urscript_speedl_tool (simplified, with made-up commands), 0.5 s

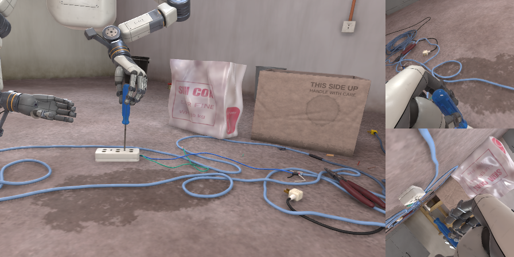R -380 207 788, 83 -3 -56, 54 28 79, 50, tips 15 14 124, 21 79 125, 4 79 125, -12 80 122, -27 82 109. L -187 143 786, -7 95 -29, -86 9 50, 11, tips 16 -34 123, 21 -58 126, 4 -61 124, -13 -52 122, -28 -55 109. Camera 329, 2 26 96, 100 -7 0

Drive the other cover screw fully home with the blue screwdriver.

right: speedl(in_tool([0.000, 0.000, 0.000, 0.00, 0.00, 0.00]), a=5)
right: rq_move(123)
right: set_thumb([0.000, 0.000, 0.000])
right: set_index([0.000, 0.000, 0.000])
right: set_middle([0.000, 0.000, 0.000])
right: set_ring([0.000, 0.000, 0.000])
right: set_little([0.000, 0.000, 0.000])
left: speedl(in_tool([0.006, 0.003, 0.002, -0.54, 0.18, 1.78]), a=5)
left: rq_move(254)
left: set_thumb([0.000, 0.000, 0.000])
left: set_index([0.000, 0.000, 0.000])
left: set_middle([0.000, 0.000, 0.000])
left: set_ring([0.000, 0.000, 0.000])
left: set_little([0.000, 0.000, 0.000])
